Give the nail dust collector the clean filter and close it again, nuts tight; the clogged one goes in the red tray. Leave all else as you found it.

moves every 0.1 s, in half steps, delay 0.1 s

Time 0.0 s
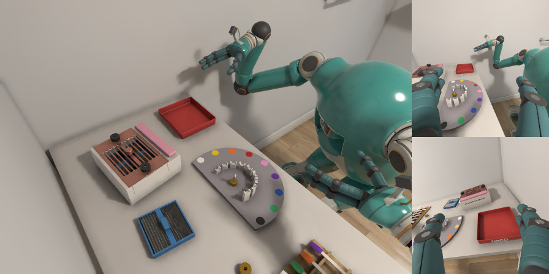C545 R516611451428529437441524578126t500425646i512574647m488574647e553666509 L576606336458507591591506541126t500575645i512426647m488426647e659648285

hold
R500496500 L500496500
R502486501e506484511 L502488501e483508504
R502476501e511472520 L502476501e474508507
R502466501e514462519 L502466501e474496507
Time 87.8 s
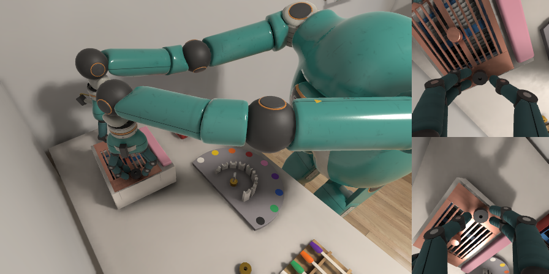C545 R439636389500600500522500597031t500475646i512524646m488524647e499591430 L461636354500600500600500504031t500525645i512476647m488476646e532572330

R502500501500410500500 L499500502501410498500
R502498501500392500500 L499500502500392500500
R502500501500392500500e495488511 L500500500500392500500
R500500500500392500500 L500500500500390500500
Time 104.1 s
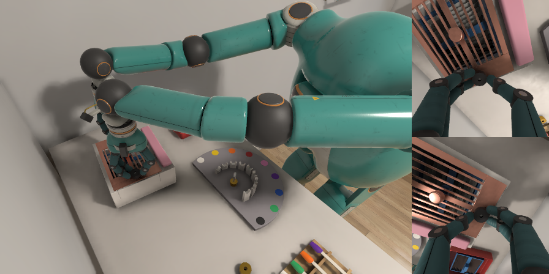C545 R440636390499600501414499552021t500480646i512518647m488518647e498591436 L461636355500600500600500504020t500519646i512483647m488481647e532572333

R500500500501506498500t500517493i500491496m500491496 Lt500486494i500509496m500511496
R500500500500540500500t500525488i500485493m500485493 Lt500481492i500512495m500514495
R498500499500578500500t500525488i500483493m500484493
R498498499500596500500 Li500512496m500514495
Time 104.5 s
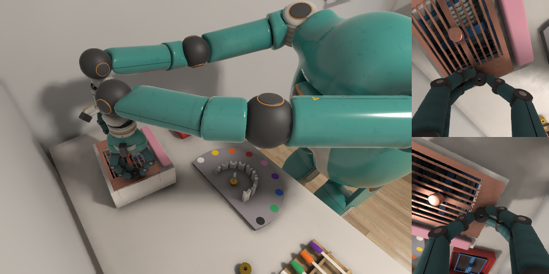C545 R440636390500600501426499568016t500483645i512517646m488516646e498591435 L461636355501600500600500504017t500518645i512484646m488482647e532572333

R497498501500600500500t500523489m500483493
R498498504500600500500
R498498504500594500500i500486495e501502498
R502498501500560500500t500522490i500490496m500479492
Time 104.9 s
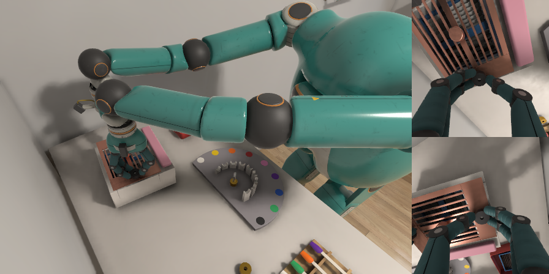C545 R440636390500600500489500599014t500484645i512512645m488519647e498592433 L461636355500600500600500504017t500518645i512485646m488482647e532572333

R504498500i500493497m500476491
R504498500500506500500
R503498499500502500500
Rt500515493i500496498m500480493 Lt500487495i500509496m500511496
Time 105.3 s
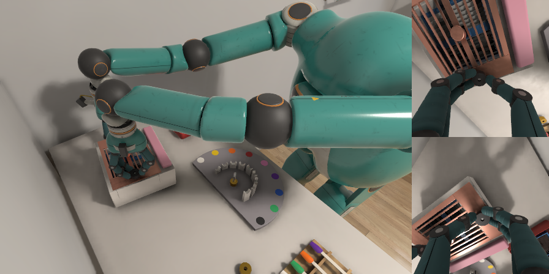C545 R440636390500600501508499600013t500485644i512510644m488521647e498592433 L461636355500600500600500504017t500517645i512485646m488482647e532572333

Rt500505498i500499499m500493498 Lt500496499i500503499m500504499
Rt500499500i500501500m500501500 Lt500501500i500499500m500499500
Rt500498500i500502500m500502500 Lt500502500i500498500m500498500
Rt500497500i500503500m500502500 Lt500503500i500497500m500497500
Rt500496500i500504500m500503500 Lt500504500i500496500m500496500
Rt500494500i500510501m500502499 Lt500504500i500494500
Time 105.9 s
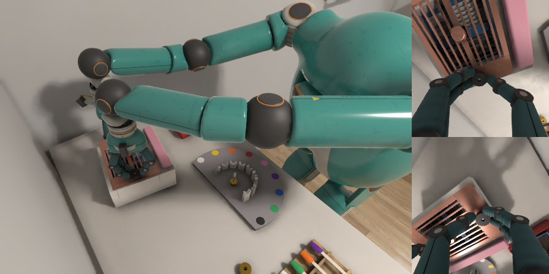C545 R440636390500600501507499600019t500482645i512513645m488525648e498592433 L461636355500600500600500504023t500521646i512482647m488479647e532572333

Rt500495501i500512502 Li500496500m500499500
Rt500496501i500512502m500499499
Ri500504501m500497500 Li500499500
Rt500494500i500505500m500502500 Lt500504500i500496500m500497500
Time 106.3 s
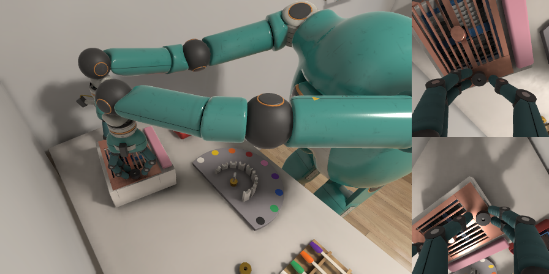C545 R440636390500600500507500600031t500477645i512524646m488526647e498592433 L461636355500600500600500504029t500524646i512478647m488477647e532572333

R499492502t500489500i500508500m500508500 L500492500t500510500i500490500m500490500
R500482500t500495500i500503500m500503500 L500480500501500503500t500503500i500497500m500497500
R504456502501496507500t500490500i500509500m500509500 L505454498504500506500t500509500i500491500m500491500
R508438501502492516500t500492500i500508500m500508500 L510434496508500512500t500509500i500491500m500491500
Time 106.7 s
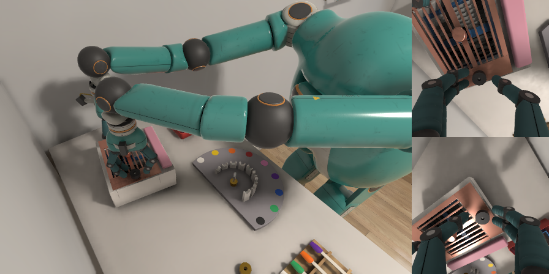C545 R440633390500600501507499600043t500469646i512530646m488530647e498591434 L461633355499600500600501504041t500530646i512471647m488471647e532569328

R512446503505488526500i500508500 L517438496513498520500e521454396
R516466504506486533500 L523458496516496524500
R516476504507484535500 L526468495518496525500
R515476506509482536500 L526468495521496528500
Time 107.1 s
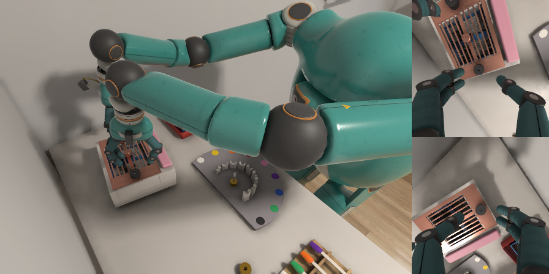C545 R442623391479598504498496600058t500462646i512537646m488537647e498595443 L464621354484598510599516507059t500539646i512463647m488463647e538562306

R519470506514480545500 L533460494526496537500i500499500
R523468507518476552500e503510551 L539454494530496543500
R527466507520476558500e503504551 L543450494534496548500
R527468509523478559500e503500545 L545448495537496552500
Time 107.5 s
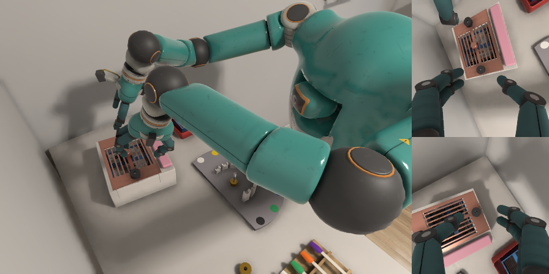C545 R445616392445583508486481597059t500461646i512538646m488537647e499598453 L470612353456585527590541516059t500539646i512462647m488462647e552561282

R521472506523482550500 L543452496535496547500
R514482503517488533500 L533464498527498535500
R506490502510494517500 L520480499516500519500
R502496501 L506494500508500507500
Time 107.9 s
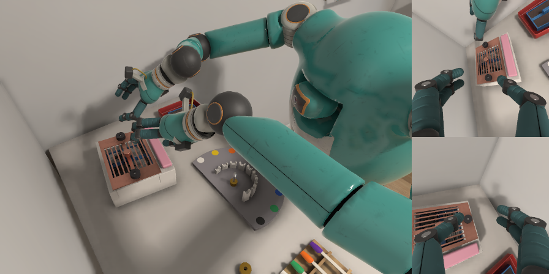C545 R449610393421560511484462591059t500461646i512538646m488537647e500597458 L478602352432560543573561530060t500539646i512462647m488462647e566565269

hold
R500500500500500500500
hold
L500500500
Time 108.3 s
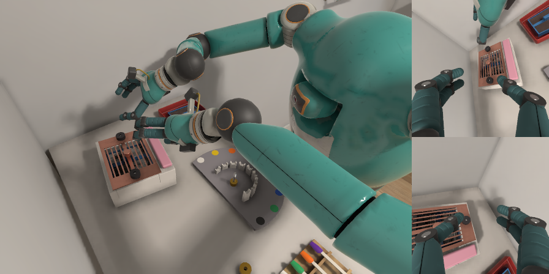C545 R449609394420558511484461591059t500461646i512538646m488537647e500597458 L478602352431558544572561532060t500539646i512462647m488462647e566566269

hold
hold
hold
hold
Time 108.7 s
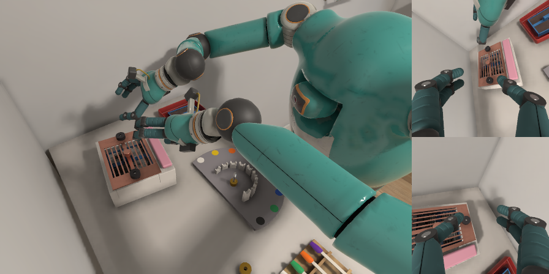C545 R449609394420558511484461591059t500461646i512538646m488537647e500597458 L478602352432558544572561532060t500539646i512462647m488462647e566566269

hold
hold
hold
hold
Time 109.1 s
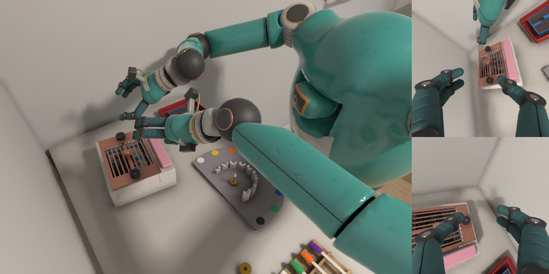C545 R449609394420558511484461591059t500461646i512538646m488537647e500597458 L478602352432558544572561532060t500539646i512462647m488462647e566566269

done
